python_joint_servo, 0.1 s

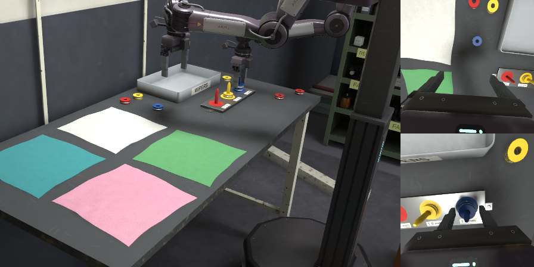R joints 4 -2 -11 74 4 -78 8, 456 -145 43, 0 1 -100, -1 -100 -1, 56. L joints 22 -4 23 76 -65 -103 44, 523 266 184, 0 0 -100, 0 -100 0, 110. Torso joints 942. Base. Camera -303 1568 671, 43 -80 -43, -86 -51 8
right.servo_j([0.070, -0.035, -0.194, 1.295, 0.072, -1.368, 0.134])
right.gripper.move(0.056)
left.servo_j([0.383, -0.062, 0.407, 1.335, -1.134, -1.794, 0.764])
left.gripper.move(0.110)
torso.move(0.942)
base.move(0.000, 0.000, 0.000)

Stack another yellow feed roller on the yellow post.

right.servo_j([0.049, -0.027, -0.202, 1.382, 0.077, -1.434, 0.135])
left.servo_j([0.383, -0.063, 0.407, 1.336, -1.135, -1.794, 0.764])
